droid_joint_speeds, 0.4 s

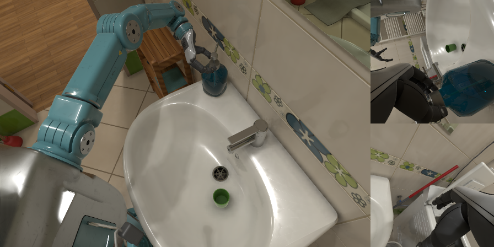R joints 123 8 -79 97 -99 100 -93, 433 33 1245, 0 0 -100, 100 0 0, 96, tips 15 -12 123, 21 106 124, 4 106 125. L joints 1 100 -73 47 -140 -96 158, 274 684 1012, 85 3 -53, -5 100 -2, 31, tips 18 -22 125, 22 -68 126, 4 -68 125. Torso joints 337. Camera 440 112 1712, -24 41 -88, 95 29 -13

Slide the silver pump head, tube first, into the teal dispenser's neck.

[0.00, 0.00, 0.00, 0.00, 0.00, 0.00, 0.00, 0.00, 0.000, 0.000, 0.000, 0.000, 0.000, 0.000, 0.000, 0.000, 0.000, -0.01, 0.04, -0.07, 0.11, 0.05, 0.02, -0.08, 0.83, 0.000, 0.000, 0.000, 0.000, 0.000, 0.000, 0.000, 0.000, 0.000, 0.000]
